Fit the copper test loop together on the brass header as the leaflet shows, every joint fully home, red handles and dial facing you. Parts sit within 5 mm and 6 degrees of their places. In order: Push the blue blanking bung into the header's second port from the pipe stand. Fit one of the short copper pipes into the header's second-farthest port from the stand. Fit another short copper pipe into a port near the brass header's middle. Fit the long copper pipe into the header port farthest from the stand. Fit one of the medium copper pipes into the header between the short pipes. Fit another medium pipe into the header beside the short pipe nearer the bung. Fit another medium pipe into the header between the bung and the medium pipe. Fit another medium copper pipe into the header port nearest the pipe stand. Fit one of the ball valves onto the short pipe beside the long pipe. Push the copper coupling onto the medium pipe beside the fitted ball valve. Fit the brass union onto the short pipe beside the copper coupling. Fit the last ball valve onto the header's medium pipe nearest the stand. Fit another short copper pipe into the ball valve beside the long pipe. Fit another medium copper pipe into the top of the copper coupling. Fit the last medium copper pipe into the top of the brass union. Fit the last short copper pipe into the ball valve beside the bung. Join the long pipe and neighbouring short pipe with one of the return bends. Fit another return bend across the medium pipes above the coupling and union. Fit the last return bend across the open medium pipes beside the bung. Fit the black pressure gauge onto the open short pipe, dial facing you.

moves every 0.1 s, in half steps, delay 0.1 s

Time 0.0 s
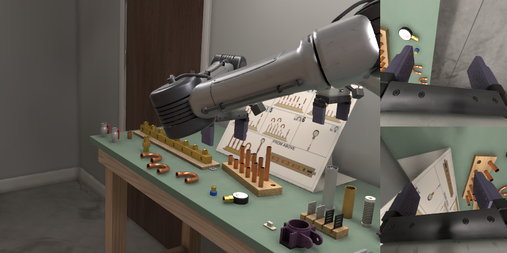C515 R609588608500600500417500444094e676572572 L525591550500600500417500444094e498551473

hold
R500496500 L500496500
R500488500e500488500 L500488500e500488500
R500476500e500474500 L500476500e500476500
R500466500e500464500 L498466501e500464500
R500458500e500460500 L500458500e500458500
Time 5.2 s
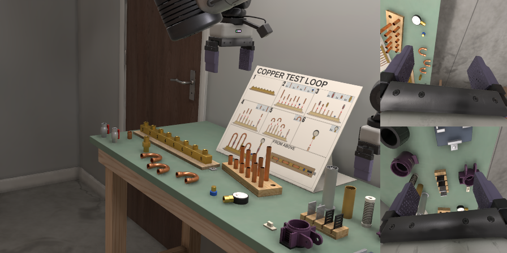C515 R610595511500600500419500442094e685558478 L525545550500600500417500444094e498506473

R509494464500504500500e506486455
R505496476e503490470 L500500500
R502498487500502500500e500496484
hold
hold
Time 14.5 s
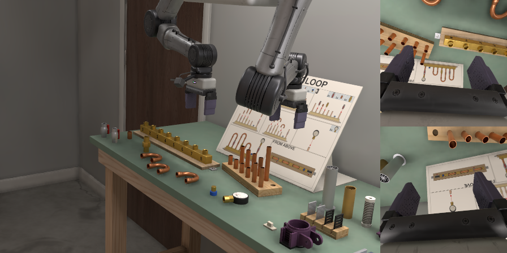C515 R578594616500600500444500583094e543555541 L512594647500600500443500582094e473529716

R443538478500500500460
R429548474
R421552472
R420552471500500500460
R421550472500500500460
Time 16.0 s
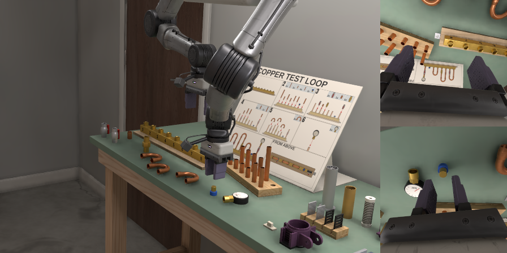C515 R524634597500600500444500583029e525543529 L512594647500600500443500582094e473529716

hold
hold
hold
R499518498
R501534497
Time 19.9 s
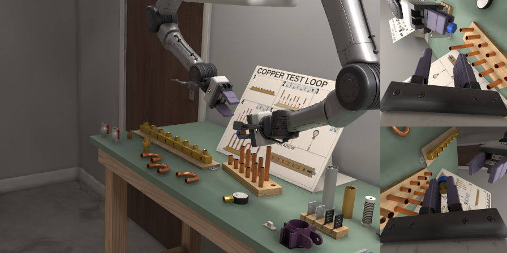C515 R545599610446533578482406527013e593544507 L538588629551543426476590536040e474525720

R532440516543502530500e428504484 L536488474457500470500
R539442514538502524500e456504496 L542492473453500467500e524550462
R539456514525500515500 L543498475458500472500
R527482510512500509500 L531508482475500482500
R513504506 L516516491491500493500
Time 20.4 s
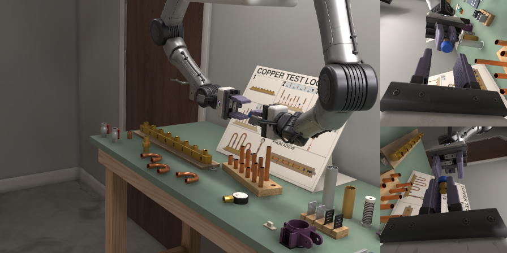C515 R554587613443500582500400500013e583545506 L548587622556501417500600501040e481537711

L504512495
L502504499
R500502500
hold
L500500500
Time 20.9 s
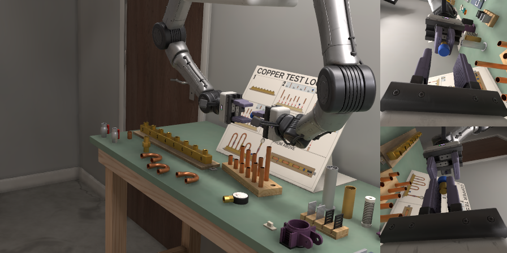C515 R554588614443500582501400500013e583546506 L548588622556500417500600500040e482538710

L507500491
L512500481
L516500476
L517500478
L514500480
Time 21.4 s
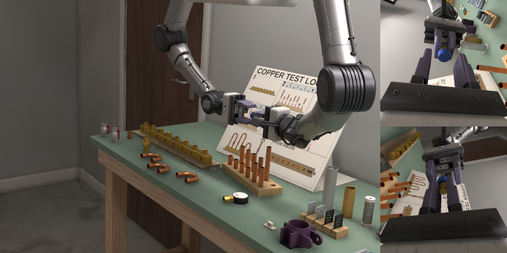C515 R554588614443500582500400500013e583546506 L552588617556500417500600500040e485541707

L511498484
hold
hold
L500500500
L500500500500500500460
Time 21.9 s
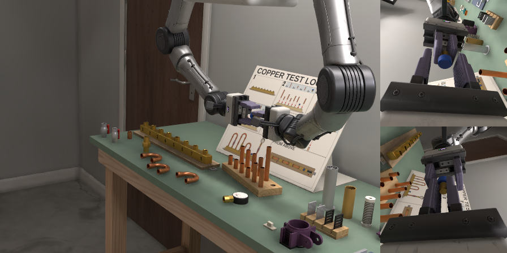C515 R554588614443500582500400500013e583546506 L553588615556500417500600500040e486542706

hold
hold
hold
hold
hold
hold
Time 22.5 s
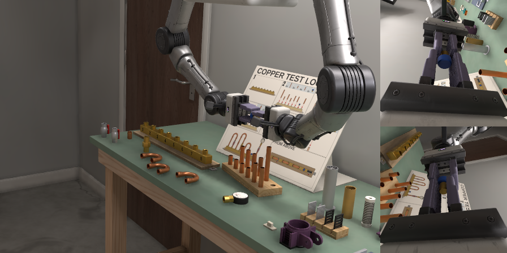C515 R554588614443500582501400500013e583546506 L553588615556500417500600500021e486542706

hold
R500502500499500498513
hold
hold
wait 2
R500500500 L500502500
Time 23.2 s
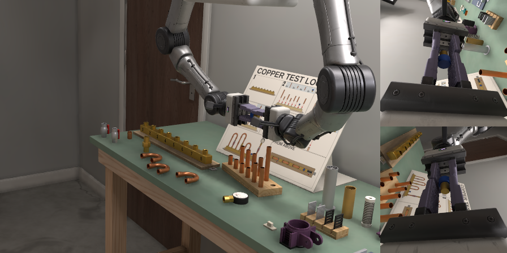C515 R554588614443500582500400500026e583546506 L553588615556500417500600500021e486542706

hold
hold
hold
R515500477 L487502517504500502500
R531500454 L475508536509500507500
R545500431 L463522555525500518500
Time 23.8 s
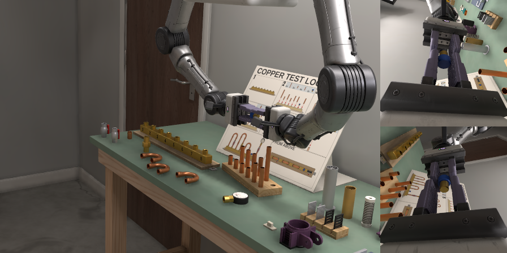C515 R556588610443501582500400500026e584543503 L551589618556503417498600502021e484539709

R558500417 L455532566541500527500
R563500410e526454450 L449540572549500532500
R563500410e529452455 L449544572550500533500
R563500410e528454460 L449544572551500535500
R561500411e524456465 L449544572551500535500
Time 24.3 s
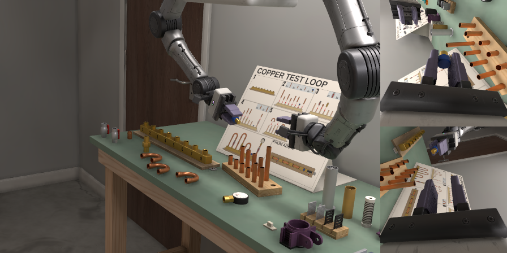C515 R572588587443501582500400501026e591530490 L538599636549549428472587541021e478524722

R557502415e523460472 L448546573551500535500
R553500425e510470478 L447546575551500535500
R538500447e495484484 L447542575551500535500
R522500466 L444542575551500535500
R510500485 L447542575551500535500
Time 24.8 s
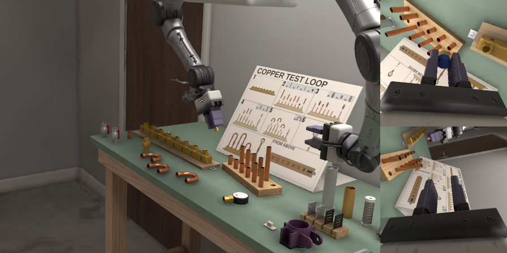C515 R585588568443501582500400500026e593523484 L524611657526589463450545574021e478518728

L449542574551500535500
R500502500 L453542565542500528500e516514495
L462544553531500521500
L478538534516500511500
L489530513505500504500
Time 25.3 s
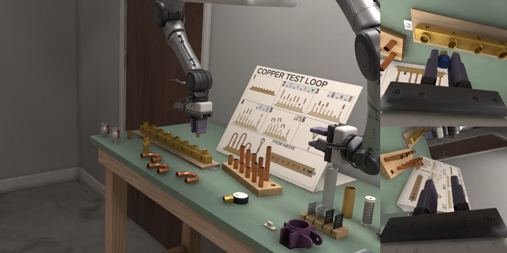C515 R586588566443500582500400500026e593522484 L511622674501600499444501583021e481521726

L496516505
hold
hold
hold
L502508499
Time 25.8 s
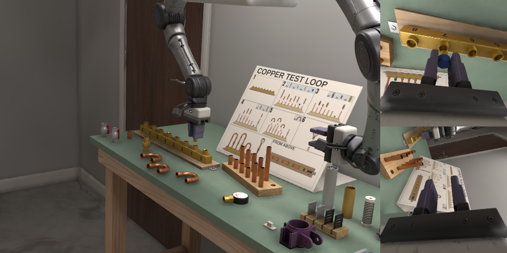C515 R586589566443500582500400500026e593522484 L510625675500600500444500583021e481522726

L500514500
L499514498
L499510498
L500510500
L501512502
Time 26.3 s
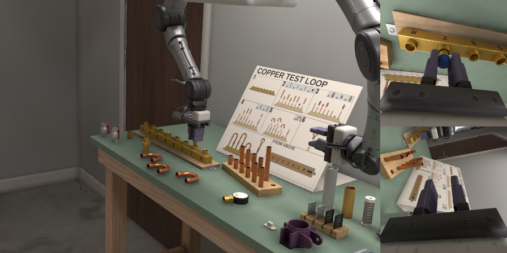C515 R586588566443500582500400500026e593522484 L510629675500600500444500583021e482524725

L500516500
L500516500
L499516498
L499514498
hold
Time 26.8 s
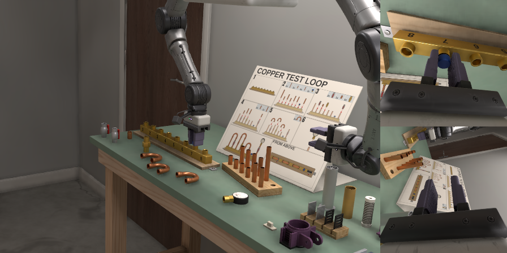C515 R586589567443500582500400500026e593522484 L511633676501600500443500582021e483526723

hold
L499500498
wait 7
L500500500500500500513
hold
hold
hold
hold
L500500500
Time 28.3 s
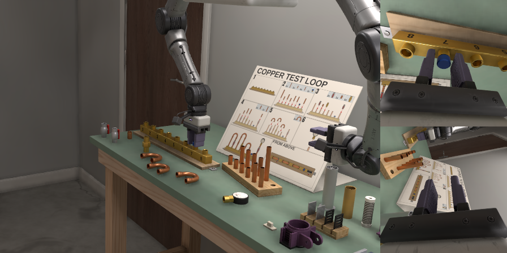C515 R586589566443500582500400500026e594522484 L511633675500600500444500583034e483526723

hold
L500490500
L499476498
L507468489
L524466470500502500496
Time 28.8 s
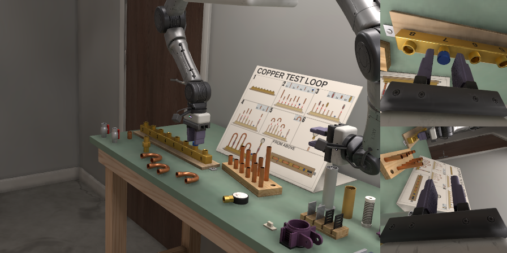C515 R586589567443500582500400500026e593522484 L511628674500600500444500583034e482524724

L539466449500506500500
L552468435500508500500e540530488
L559470426500510500500e552538481
L561470422500510500500e554542473
L559470423500510500500e555544467
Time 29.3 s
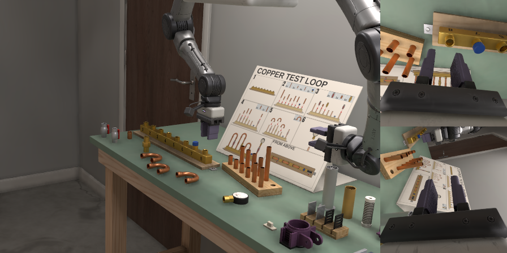C515 R586588566443500582500400500026e593522484 L525619657500600500450500587030e492532720

L559472423500510500500e559544463
L559472423498510501500e563544458
L559472423498510501500e566542454
L560474425500510500500e567540449
L560474425500510500500e569536443
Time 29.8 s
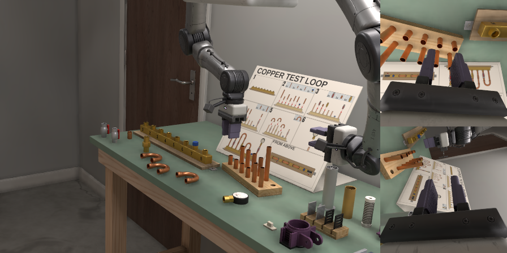C515 R586588567443500582500400500026e594523484 L541611636500600500459500591030e510544708

L556480430500508500500e562530445
L546492440500506500500e551524449
L529504459500504500500
L514514480
L506514494
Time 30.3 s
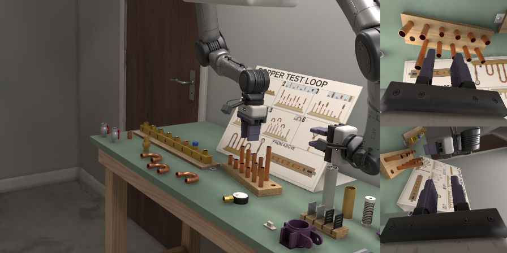C515 R586588566443500582500400500026e593523484 L552610622500600500463500593030e521550697

hold
hold
hold
L500518500
L500536500
L499544498
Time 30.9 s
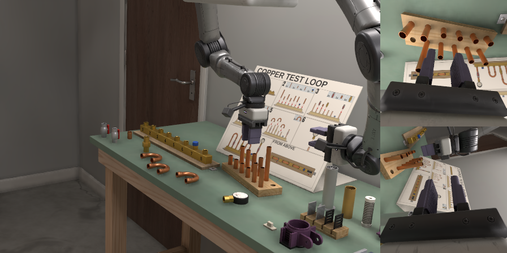C515 R586589566443500582500400500026e594523484 L552614622500600500463500593030e521550695

L500546500
L500548500e502504487
L500548500e505504485
L502550499e503508485
L500550500e499510482
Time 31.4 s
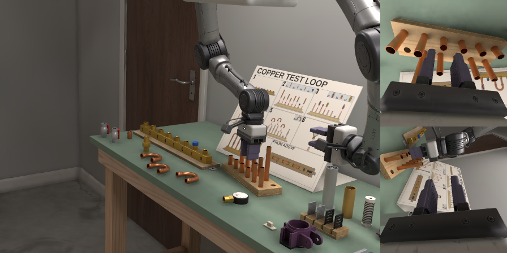C515 R586589566443500582500400500026e593523484 L552627622500600500463500593030e521552691

L498544501e499508482
L500538500e501506483
L500534500e503506485
L500526500
L500514500
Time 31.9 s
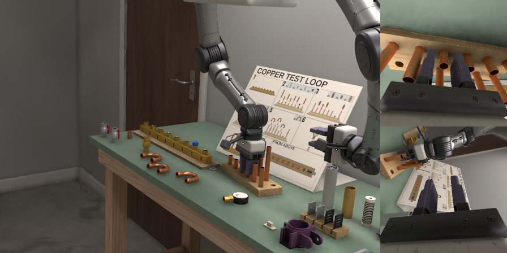C515 R586589566443500582500400500026e594523484 L552638622500600500463500593030e521554687

hold
hold
L500498500500500500471
hold
hold
hold
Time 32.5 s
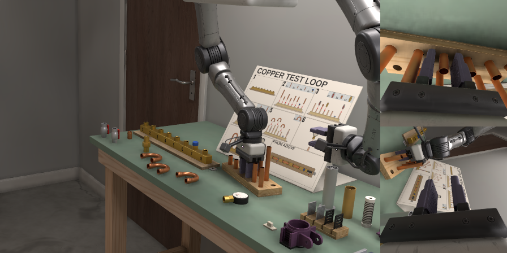C515 R586589566443500582500400500026e594523484 L552639622500600500463500593025e521554687

hold
hold
L500498500
L500480500
L498456501
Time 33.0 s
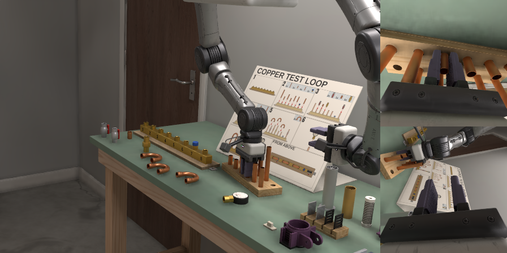C515 R586588566443500582500400500026e594523484 L552638622500600500463500593014e521554687

L495436508
L488428519500498500500e492482542
L475434536e481476555
L458448555501496502500e463472564
L446468574501494502500e446464569
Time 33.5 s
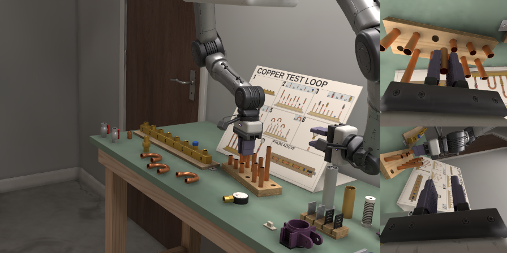C515 R586589566443500582500400500026e594523484 L547620629500600500461500592014e515548700

L439484585500496500500e435456571
L435494590500496500500e432450570
L435496590500494500500e431446564
L435498590500494500500e432442558
L435498590500496500500e434438553
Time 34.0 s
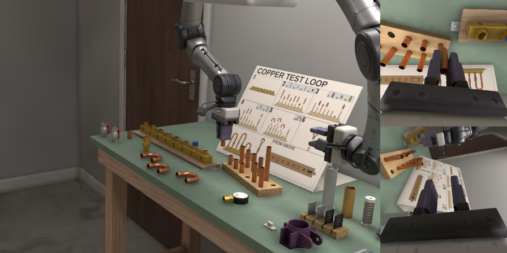C515 R586589566443500582500400500026e594522484 L529618653500600500457500590014e497534719

L435498590500496500500e435434548
L435498590500494500500e437432542
L433498588500494500500e440432536
L434496588501496502500e443432529
L436496589501496502500e449432523
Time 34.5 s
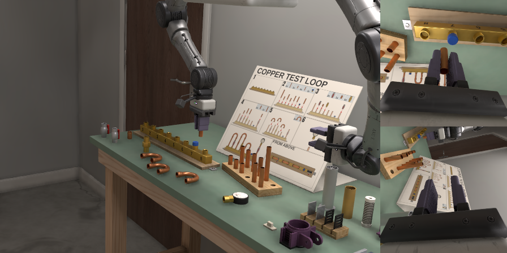C515 R586588566443500582500400500026e594523484 L511617678500600500453500588014e480516730

L437498590502494499500e453434519
L436498589502494499500
L435498590500494500500
L435498590
L436496589500496500500
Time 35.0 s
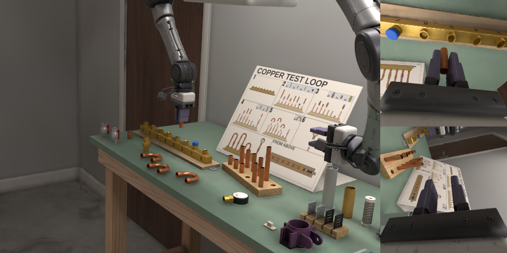C515 R586589566443500582500400500026e593522484 L494616703500600500449500586014e468499733

L435496587500494500500
L436498589500494500500
L436498589500496500500
L435500587500496500500
L442504578
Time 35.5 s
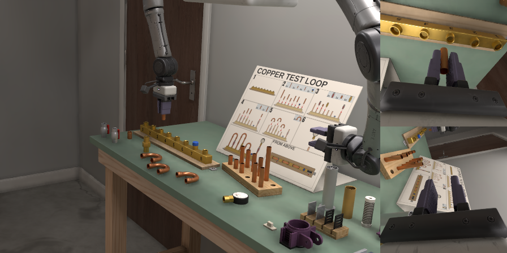C515 R586589566443500582500400500026e593522484 L476616727500600500445500583014e463489733

L452512568501498502500
L470520543
L486522520
L496514505500500500500
L498504501
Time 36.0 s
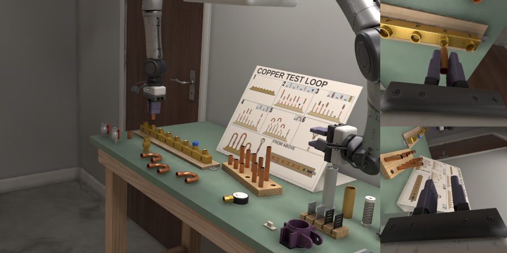C515 R586588566443500582500400500026e593522484 L468620737500600500444500583014e465492734

hold
hold
L503514501
L503526501
L502528499
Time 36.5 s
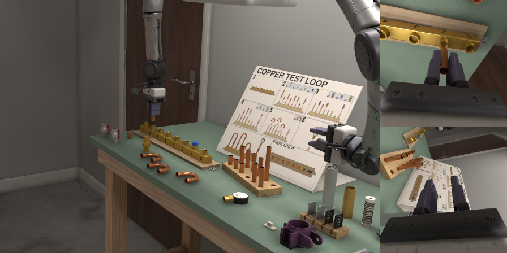C515 R586589566443500582500400500026e593522484 L468623737500600500444500583014e467495734

L500524500
L501518502
L502516499
L500514500
L499516498
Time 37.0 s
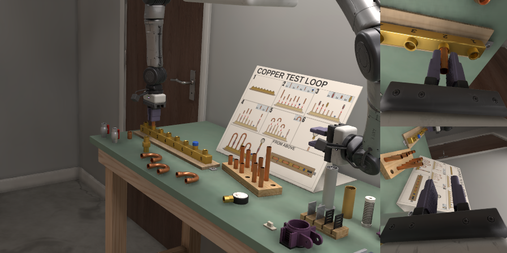C515 R586589566443500582500400500026e593522484 L469628737500600500444500583014e469500733

L500516500
L500514500
L500508500
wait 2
L500500500
hold
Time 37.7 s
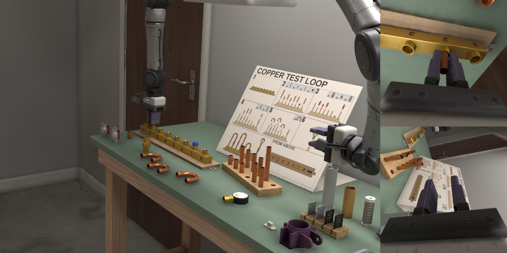C515 R586589567443500582500400500026e593523484 L469630738500600500444500583014e469502732

hold
hold
L500500500500500500513
hold
hold
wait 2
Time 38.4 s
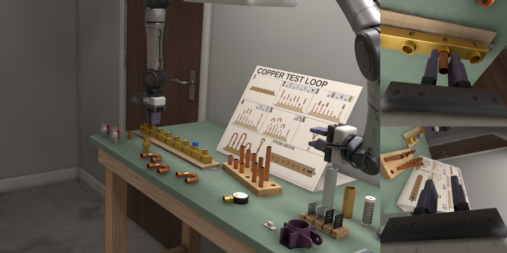C515 R586588566443500582500400500026e593522484 L468630738500600500444500583027e469502732

hold
L500494500
L500478500
L500458500
L502440496
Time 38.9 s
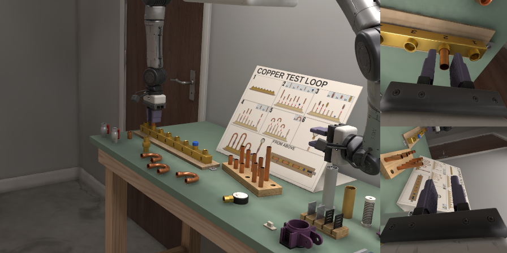C515 R586588566443500582500400500026e593522484 L469625737500600500444500583027e468497733

L511432487500502500503
L521436469
L536448451499502498500
L549464434499504498500
L559480423500506500500
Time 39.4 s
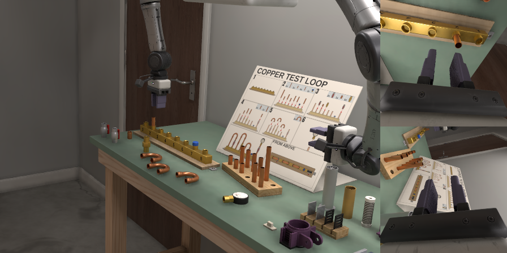C515 R586589567443500582500400500026e593522484 L476610727500600500446500584030e460484733

L562492417500506500500
L564498416500506500500
L564498416
L564498416500504500500e528540504
L562498417500506500500e535546505
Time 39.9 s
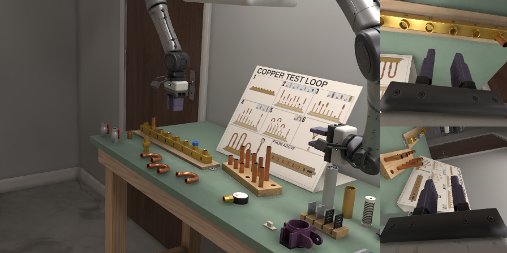C515 R586588566443500582500400500026e593522484 L494608704500600501450499586030e465492734

L564498416499506498500
L561498415497506499500
L562498417498506501500
L564498416500504500500
L564498416500504500500e558570484
